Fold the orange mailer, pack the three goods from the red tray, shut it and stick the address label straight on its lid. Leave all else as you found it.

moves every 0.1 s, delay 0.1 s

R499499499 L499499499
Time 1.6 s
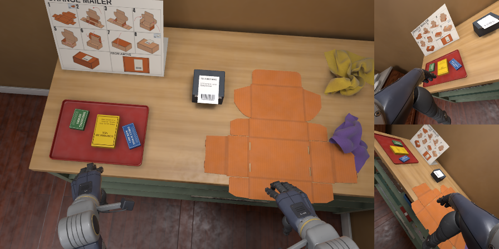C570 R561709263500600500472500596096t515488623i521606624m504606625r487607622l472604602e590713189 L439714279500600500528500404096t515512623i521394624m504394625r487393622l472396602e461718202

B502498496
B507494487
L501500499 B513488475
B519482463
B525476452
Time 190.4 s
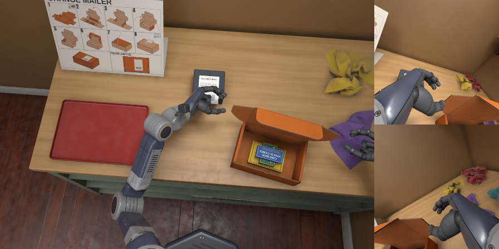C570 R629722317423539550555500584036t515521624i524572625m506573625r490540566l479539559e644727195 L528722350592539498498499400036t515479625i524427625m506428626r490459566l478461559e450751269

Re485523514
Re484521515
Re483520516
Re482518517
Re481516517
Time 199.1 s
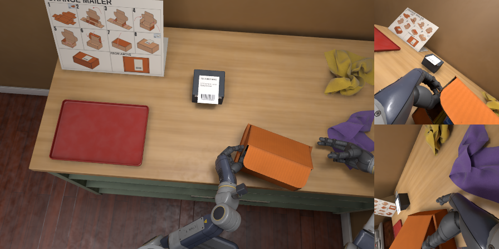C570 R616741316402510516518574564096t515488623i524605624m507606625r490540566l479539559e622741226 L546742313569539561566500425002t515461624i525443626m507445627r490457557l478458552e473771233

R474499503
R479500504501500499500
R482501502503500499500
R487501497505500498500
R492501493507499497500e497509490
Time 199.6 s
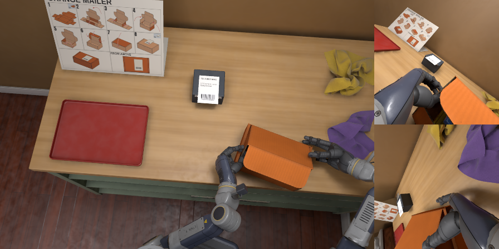C570 R602741317403510523523572565096t515488623i524605624m507606625r490540566l479539559e615750223 L546742313569539561566500425003t514461625i525443627m507445628r490457557l478458552e473771234

R496500495
hold
R498500499t498500500 Lt500491496m499506497
Rt497500500
Lt500493498i499503499m500504498
Rt497500500 L500500499t500498500i500501500m500501500
Rt496500500 L499499499t500501500i500499500m500499500
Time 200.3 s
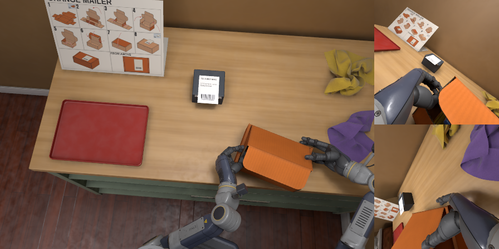C570 R600742316403511523524568569096t517488623i524605624m507606625r490540566l479539559e614752220 L546742313569539560566500425002t514461624i525443626m507445627r490457557l478458552e473771234

Rr500500501 L499498500t500502500i500498500m500498500
R498500499501500499500 L498498499t500503500i500496500m500497500
L493497491t500504500i500495500m500495500
Rt495500500 L487495484t500510500i499490499m500489499r500500502l501502503
L482494485t501517500i499486499m500485498r500503504l500501503
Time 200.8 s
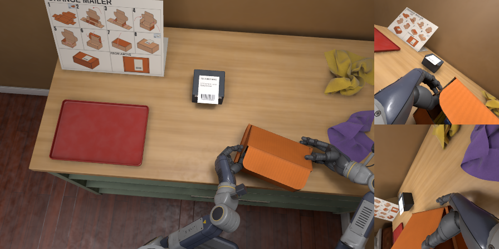C570 R600742316403512523525567570096t517487623i524605624m507606625r490540566l479539559e614752220 L545741312570540560565500424010t514465625i525439627m507441628r490457557l478458552e473771231

L477493491t501514500m500487498r500501504l501502505
L471492499t501508500i500494500l500500503
Rt495500500 L467492504501501501500i500499500m500498500r500500502l500500503
Rt494500500r499501500 L475494503504505503500r500500502l500500502
L485496501506509505500r500500502
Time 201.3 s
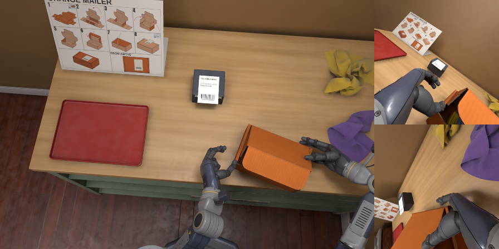C570 R600742316403512523525567570096t516487623i524605624m507606625r490540567l479539559e614752220 L531737308570540559564501424041t515481625i524425626m507425625r490458562l478460557e477770210

L492497499508511507500r500500502l501500501
Rt494501500r500500499 L495498497509512508500l501500501
L496498497510512508500
Rt494501500 L497498497510513508500r500501501
L497499497509513508500
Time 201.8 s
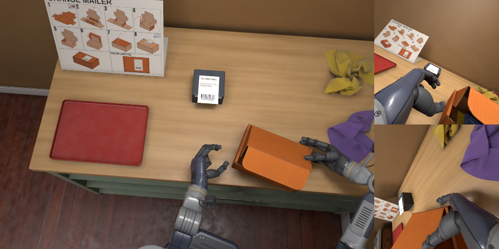C570 R600742316403512523525568569096t516487623i524605624m507606625r490541566l479539559e614752220 L527736308576541550546521414041t515481625i524425626m507425626r490459565l479460559e478766198

L497498497509513508500r500501501l500501500
Rt494502500r501500500 L497498498509513508500
L498498498509513508500
L498498497509513508500
L498498497509513508500
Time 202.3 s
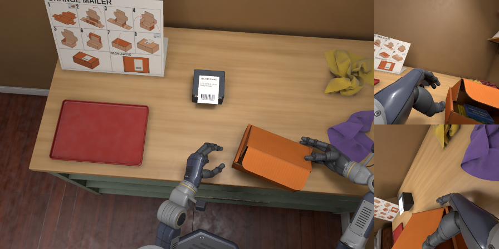C570 R600742316403512523525567570096t515487623i524605624m507606625r490541566l479539559e614752220 L526735307580546538519541411041t515481625i524425626m507426626r490460566l478461559e475767200

Rt495502500 L498498497510513508500
L498497497510513507500
Rr499499500 L498497497509513508500
L498498497509513508500
Rt494503500 L498498497509513508500
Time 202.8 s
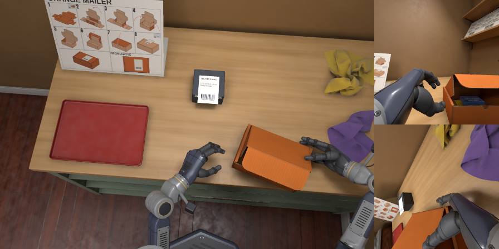C570 R600742316403512523525567570096t515487623i524605624m507606625r490540566l479539559e614752220 L525735305581553527490557419041t515481625i524425626m507426626r490460566l478461559e476769208

L498497497509513508500
L498497497509513508500
Rt495503501 L497498497509513508500
L498498497509513508500
Rr500501500 L498497497509513508500
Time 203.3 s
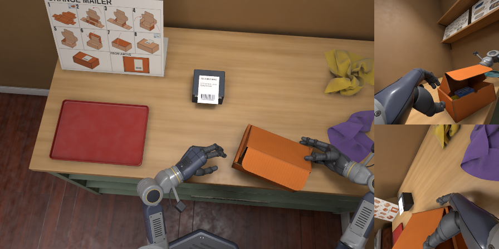C570 R600742316403512523525568569096t514488623i524605624m507606625r490540566l479539559e614752220 L524734303577561517461567436041t515481625i524425626m507426626r490460566l478461559e479771222

Rt496502500 L498497497509513508500
L498498497509512508500
L498498497509512508500
Rt495502500 L499498497508512508500
L499498498505508505500
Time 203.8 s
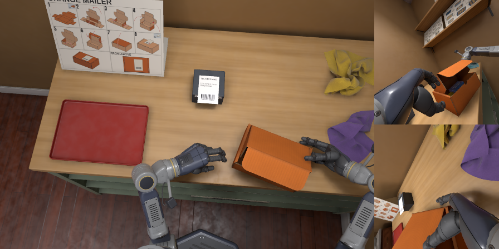C570 R600742316403512523525567570096t514488623i524605624m507606625r490540566l479539559e614752220 L523733302570570511438568461041t515481625i524425626m507426626r490460566l478461559e480771237

hold
hold
hold
Lt504498500i500496500m500499500
Lt528485498i502478499m500488502r500501505l501500502
Rr501500501 Lt548463486i502458491m499469502r498491535l500500514
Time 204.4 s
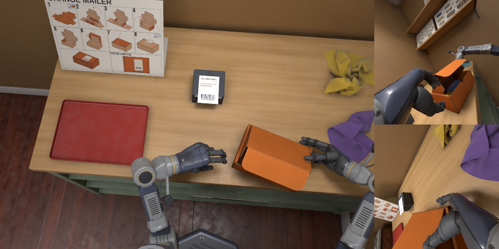C570 R600742316403512523525567570096t514488623i524605624m507606625r490540566l479539559e614752220 L523733301568573509432567468041t516481625i524425626m507425626r490460566l478461559e480770241

Lt547445469i502445477m498437487r494449554l492477541
Rt496502500 Lt519437457i501459477m498439477r492405530l481435536
Rt497502500 Lt493449462i501476482m498465482r493413499l481420507
Lt485472479i500491491m499489491r500452482l487444486
Rt499502500r499500499 Lt488490494i500495495m500493492r501487491l499480488
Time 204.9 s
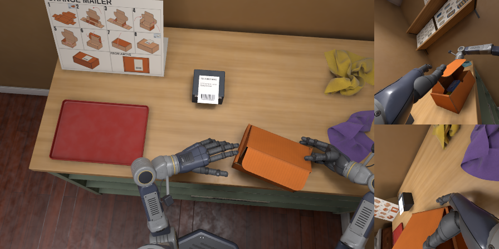C570 R600742316403512523525567570096t514488623i524605624m507606625r491540567l479539559e614752220 L523733301568573509433567468035t569407581i527361602m505354609r482375613l461402602e480770241

Lt494497499r501491491l501494494
Rt498502500 Lm500495495l501496496
Rt496502500
hold
Rt496501499
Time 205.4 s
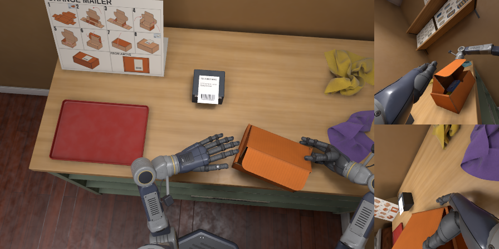C570 R600742316403512523525567570096t515489623i524605624m507606625r490540566l479539559e614752220 L523733301568573509433567468030t556396574i527356597m504346601r483355598l460377585e480770241

Rt496502499
Rt496504500r500499500
Rt499504501
Rt498503501
Rt501502501
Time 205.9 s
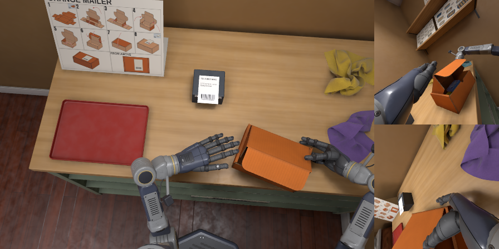C570 R600742316403512523525567570096t515490622i524605624m507606625r490540566l479539559e614752220 L523733301568573509433567468030t556396574i527356597m504346602r483355598l460377585e480770241

Rt497502500
Rt498502500r500501500 L503500497
Rt499501500 L518505487502499499500
R499499498t497502500 L533509476505498498500
R499499497 L540511471506498498500
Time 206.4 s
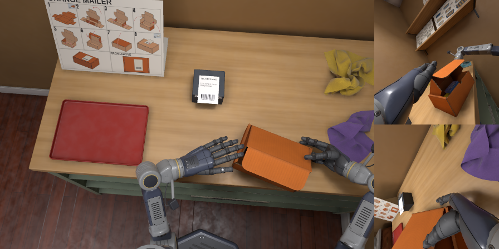C570 R600742316403512523525567570096t515491623i524605624m507606625r490540566l479539559e614752220 L528734298568572511433568469030t556396574i527356597m504346602r483355598l460377585e480770237

R499500497t498501500 L541511470505498498500
R499500497 L540511471505498497500
R499500497t499500500 L540511472506498497500
R499500497500501500500t497500499 L540511472506498498500
Rt500499499 L540511472506498498500
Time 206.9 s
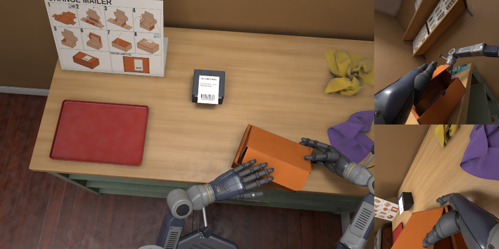C570 R600742315403512523525567570096t517492623i524605624m507606625r490540566l479539559e613753220 L552741283570568521437573474030t556396574i527356597m504346602r483355598l460377585e473770212

R499499498t496499499 L536513477505498497500
R499499498t500499500 L529515485504499497500
R499499497 L520518498503500497500
L511520509502500497500
Rt494500500 L505517511
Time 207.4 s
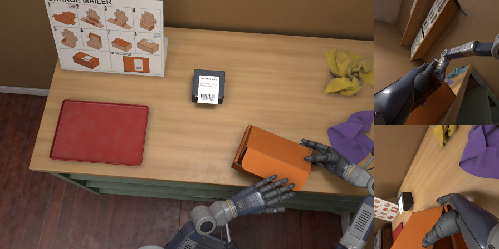C570 R600742314404512524525568569096t518492623i524605624m507606625r490540566l479539559e613753219 L568749276573563527441578478030t556396574i527356597m504346602r483355598l460377585e466768206

Rt494500499 L502513509l499500500
L502509508l499500500
Rt500499499 L502507509499500502500l499501501
Rt496499499 L500504509497500506500
Rt497499500 L498501508495500510500l498502501
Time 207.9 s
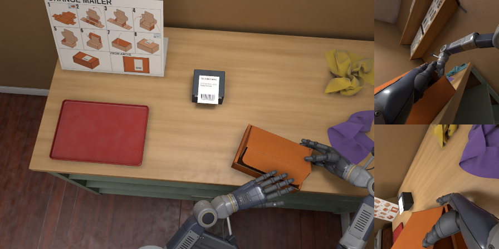C570 R600742314404512524525568569096t518492623i524605624m507606625r490540566l479539559e613753219 L569755281572564527440577478030t556396574i527356597m504346602r483355597l461376584e467769209

Rt495499500 L496498507494500513500l497501500
L495495506494500514500l498502501
Rt495499499 L494493506494500515500l498502502
R498500499501500499500t496498499 L494493505493499515500r497502502
R497502497505500497500t494498499 L493498500494499513500
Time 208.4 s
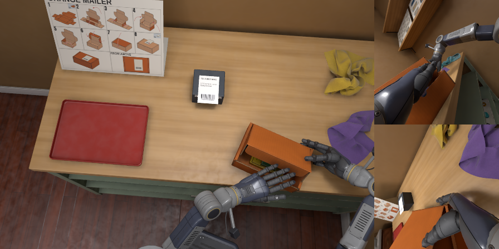C570 R600742314404512524525568569096t518492623i524605624m507606625r490540566l479539559e613753219 L567753284555581521424559473030t556396574i527356597m504346602r486354596l459378586e474771221

R497504495510499496500t499498499 L493503495495499511500r495503503l500499500
R496504494512499495500t494499499 L492505493495499511500r495503504l501499499
R496504494512499494500t493498498 L492506493495500510500r494502503l501499499
R497505495511500494500 L493506494496499508500r493502502
R497505495511500495500 L494504494497499506500
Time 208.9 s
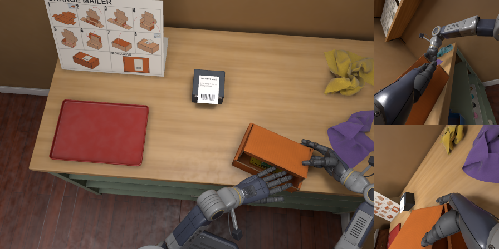C570 R599744312404516525530552580096t520492623i524605624m507606625r490540566l479539559e610757215 L563755281539591515415541469030t556396574i527356597m504346602r485356599l460377585e478771228

R497505495511499495500 L495504494497499505500r493501500
R497505495511499495500 L495503494498499504500r494499498
R497506495511500495500t491497498 L496501496r495498497
R497506496510500496500 L498499499499499501500r497496495
R497506496510500496500t491496498 Lr498494494
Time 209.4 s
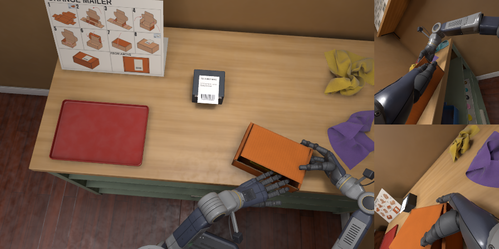C570 R599746310406519528533534588096t522492623i524605624m507606625r490540566l479539559e605762210 L560758278532594512412534467030t556396574i527356597m504346602r480360602l461378586e478771228

R497507496509499496500 Lr498493493
R497505497506499497500t489497499 Lr498493492l499498497
R497504498503500498500 Lr499494493
Lr499493492
R496503498t486496498 Lr499491490l499498498
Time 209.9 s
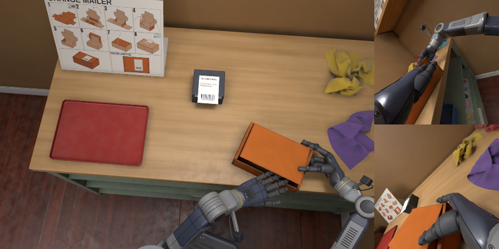C570 R599747310407519530534524591096t527492624i524605624m507606625r490540566l479539559e602764208 L560758278531595511412532466030t556396574i527356597m504346602r481360602l461379586e479771229

Rt486499500i500496501m500495500 L499496500r499491490
Rt487507501i500488501m500488500 L496494496r499492491
Ri500487500m500488500 L493490493l499498498
Rt488511500i500494500m500500501 L489486495501501499500r498493491
Rt488513500i500503500 L486482500501503499500r497493491l500501501
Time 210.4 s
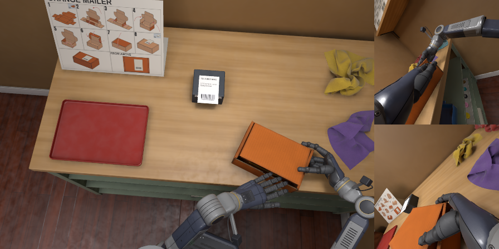C570 R599747310407519530534524591092t526493624i524598625m507602625r490540566l479539559e602764207 L558756276531594511411533467030t556396574i527356597m504346602r484356599l460376584e478771228

Rt490513500i499503501 L485480504500503499500r496495493
Rt495513500 L485481507500504500500r500501501
Rt496515500m499501499 L489487515500503500500r501503504
Rt496516500 L494494523
Rt496515500m500501500 L497499526
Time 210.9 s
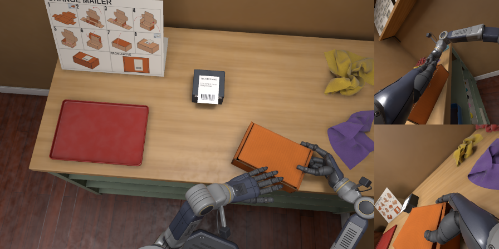C570 R598748309407520530534523591079t520509624i524601625m506604625r490540566l479539559e601764207 L552748281533594510410534473030t556396574i527356597m504346602r482354597l460377585e482771236

Rm500499500 L498503524
Rt496513498i500493501m500491501r500500498l500500499 L498510515r500499498
Rt497523495i499486502m500485501r500500497l500500497 L498516506
Rt498531491i499482502m500481500r500500497l501500497 L499519501r500499498
R500500499499500500500r500500497 L499519500
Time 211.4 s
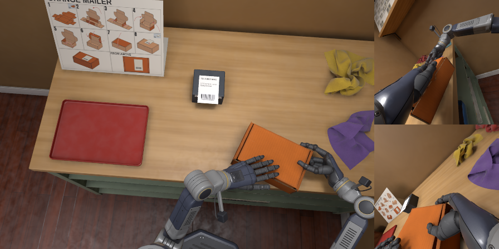C570 R598748310407520530534523591052t521528623i523593627m506597626r490540564l479539557e601764207 L551753290532594510410534472030t556396574i527356597m504346602r482356600l460377585e483770239

R505497500494502503500t497519494i500485499m500485498r500500497l501501498 L499516499r500498497
R513494500488504506500t497512496i500487498m500487498r500500497l501501498 L499513499
R523492497486504507500t498508498i500489497m500489498r500500497l500500498 L499512499
R530492493487504506500t499510498i499489497m500487498r500500497l500500498 L499510500
R535494488490502503500t499501501i500492498l500500498 L500507500m500501501
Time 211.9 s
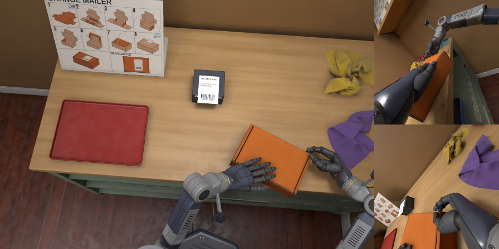C570 R606745309407517532536542583006t518553615i523572625m506577624r490540560l479540554e606761210 L551760290533594510410535473030t556396574i527356597m504346601r483356599l460377585e480771231

R530495487494500501500t497476509i501506501m500503502r500501500l501500500 L500503499r499499498
R514497493t497469509i501501501m500497502r500500505l500499505 Lr498499497
Rt498475506i501500501m500497502 Lr499499497
Lr499499497
R499499499r500500502l500500502 L499500500500500500500m500501502r499499496
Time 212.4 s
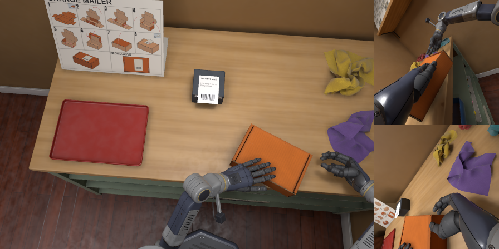C570 R616744305407518531536549579027t515527624i524569625m506570625r491540563l479539557e612758211 L551761290533594511410535472030t556396574i527356597m504346601r483356598l460377585e479771230

Rr500500502
Rl500500502 Lm500502502
Rr499500502 Lm500503503r500500501
Lm500502502r500499501
R501498498500499498500 L499496499r500501502
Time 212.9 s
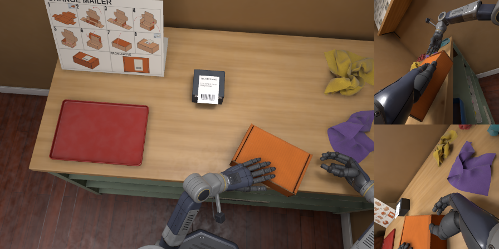C570 R616744305407518531536549579029t515525624i524569625m506569626r490540566l478539560e612758211 L551761290534594511411535473030t556396574i527356597m505346602r482354596l460377585e479771230

R506495492502497493500 L496486500
R509492487504495487500 L492477503499500501500m500501500
R506490487505495484500 L487475507m500499499
R500490488506495484500 L480477512
R497490489507494484500 L469482520
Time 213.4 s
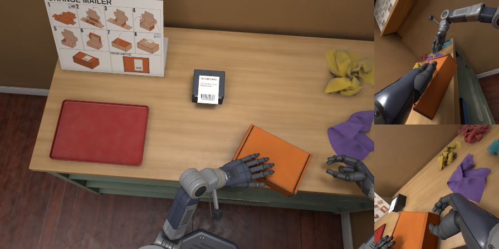C570 R619741300410535527539536585029t515525624i524569625m506569626r490540566l478539560e615756210 L547752293533594510410534472030t556396574i527356597m505347602r482355597l460377585e482770237

R497490489507494483500 L460485527
R498491488507495483500 L456486529
R498491488507495484500 L456487530
R497491488506494484500 L457487530
R497491488506494484500 L462489525
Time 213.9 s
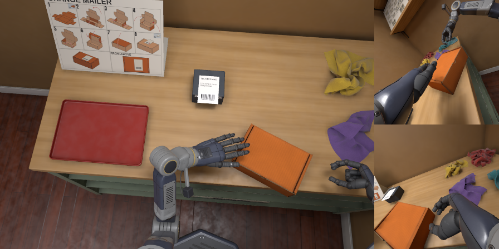C570 R619737294422558524537512592029t515525624i524569625m506569626r490540566l478539560e616756208 L525744308533594510410535472030t556396574i527356597m505347602r482355597l460377585e482766252

R497491488507494484500 L479494513
R497491488507495484500 L494498503
R498491487507495483500
R498491487506494483500
R497492488506494484500
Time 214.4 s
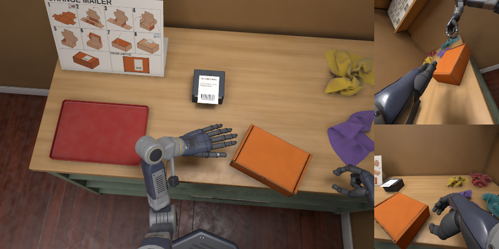C570 R618733287442577526528489595029t515525624i524569625m506569626r490540566l478539560e617756206 L517742314533594510410534472030t556396574i527356597m505347602r482355597l460377585e479763260

R497492488507495484500
R497492488507495484500
R497492487506494484500
R497492487506494484500
R497492487507495484500
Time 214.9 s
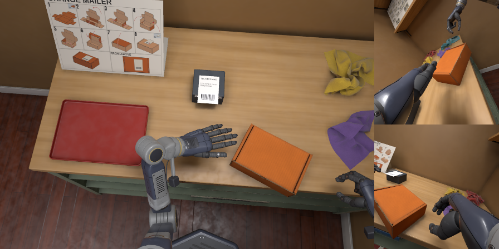C570 R618730281466589531511471595029t515525624i524569625m506569626r490540566l478539560e617757203 L517742314533594510410534472030t556396574i527356597m505347602r482355597l460377585e479763260

R497493487507495484500e500502490
R497493487506494484500
R497493487506494484500
R497494489506495486500
R498496494503498492500
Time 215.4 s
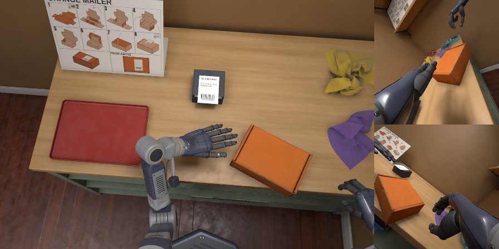C570 R618726275491591540490459591029t515525624i524569625m506569626r490540566l478539560e617758198 L517742314533594510410534472030t556396574i527356597m505347602r482355597l460377585e480763260

hold
R500500500500500500500
hold
hold
Li500501501
Lt514512507i500507507m500504503r501503504
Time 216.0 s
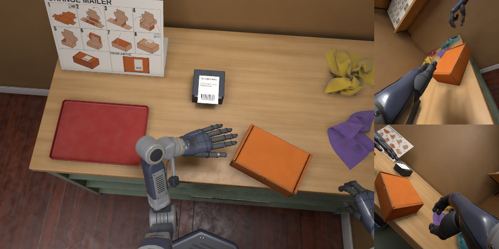C570 R618726274494591542487458590029t515525624i524569625m506569626r490540566l478539560e616759197 L517742314533594510410534472030t556396574i527356597m505347602r482355597l460377585e480763260

R499499499 Lt523538524i499519517m501516513r502530520l501512511
Lt509567540i498527521m501532519r505580515l508550519
Lt470587543i498526518m502535517r507596475l517578494
Lt441579525i499516509m501529509r506566447l515565465
Lt454547508i499511505r503522456l517527458
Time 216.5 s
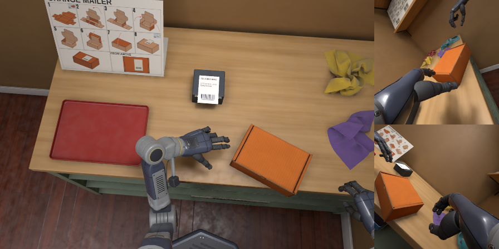C570 R618726274494591542487458590029t515525624i524569625m506569626r490540566l478539560e616759197 L517742314533594510410534472077t557477622i525387621m506383623r489452596l466451593e480763260

Lt472523497
Lr500500498l501501495
Lt496505499r500500499l501500498
Lt497502499
Rt508503501i501507501m500502500 Lt498501500
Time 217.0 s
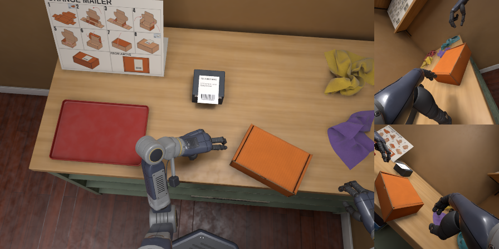C570 R618726274494591542487458590029t515525624i524569625m506569626r490540566l478539560e616759197 L517742314533594510410534472096t517512623i524394624m506393625r490460567l479461561e480763260

Rt533519495i502524500m500516503r500499508l500500502
Rt549538482i502551490m500540502r498513538l499503521
Rt541554465i502559477m499567487r494558552l491531543 Lt500499500
Rt512558457i500542477m498562476r493600522l484568532
Rt490543467m498540475l483578501
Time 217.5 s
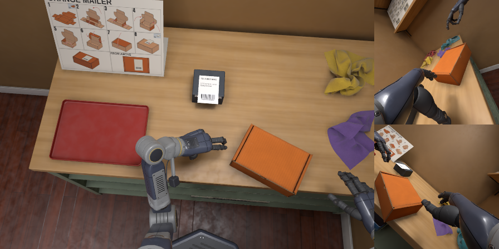C570 R618726274494591542488458590041t570571599i527628611m506627622r485575619l476555597e616759197 L517742314533594510410534472096t515512623i524394624m506393625r490460566l479461560e480763260

Rt487522483i500508492r499542481l488551482
Rt491507496i501506494r500510491l497519485
Rt496502499r500507493
Rt497501500m500501499l500502498
hold
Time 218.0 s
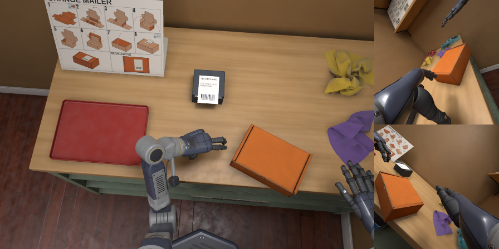C570 R618726274494591542488458590029t556604574i527643597m504653602r483642600l460622586e616759197 L517742314533594510410534472096t515512623i524394624m506393625r490460566l479461560e480763260

L499499500501499500500t500490501i500507501m500505500
L500498505503493498500t500482501i500516501m500513500
L500498511504486496500t500484501m500513500
L499497513505484496500t500486500i500512500m500513500
L500497513506483496500t500487500i500512500m500513500
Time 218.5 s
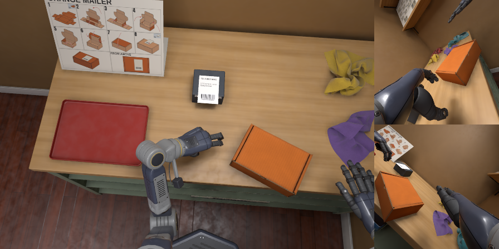C570 R618726274494591542488458590029t556604574i527643597m504654602r483644598l460623585e616759197 L517741318534592519416539461072t515495624i524410625m506406625r490460566l479461560e480765257

L500497513506483495500t500487500i500512500m500512500
L500497513506484495500t500489500i500512500m500512500
L500497513506483496500t500491500i500512500m500512500
L500497513506483496500t500497500i500505500m500511500
L500498513506483496500t500499500i500504500m500504500
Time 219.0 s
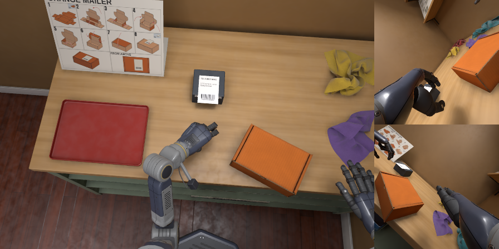C570 R618726274494591542488458590029t555604574i527643597m504654602r483644598l460623585e616759197 L517739326532586539436550442035t515478624i524429625m506426625r490460566l479461560e481768247

L501498513506483496500t500498500m500503500
L501497513506484495500t500501500i500501500m500500501
L501497514505484495500t501494499i500504499m500504499r500500499l500500499
L501498514505483496500t500498500i500501500m500501500r500500501
L501498514506483496500t500495499i500503499m500503499r500500499
